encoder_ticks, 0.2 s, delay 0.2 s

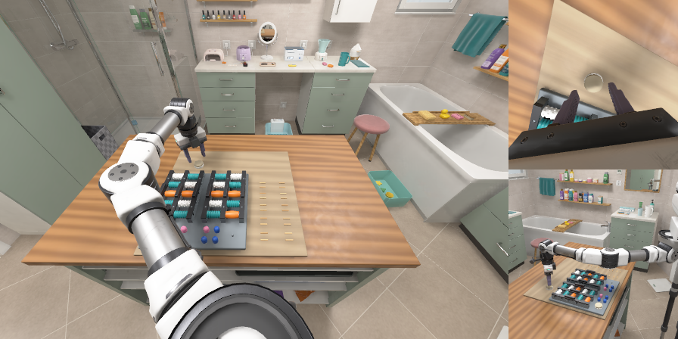R joints -39 93 93 54 86 89 137, 898 139 65, 0 0 -100, 47 -88 0, 54. Torso joints 643. Base. Camera 251 -13 588, 71 -11 -70, -16 -99 0
1603,3105,3105,2667,3024,3063,3603,54,643,0,0,2048

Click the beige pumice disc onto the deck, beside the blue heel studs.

1602,3078,3116,2664,3033,3037,3605,54,643,0,0,2048
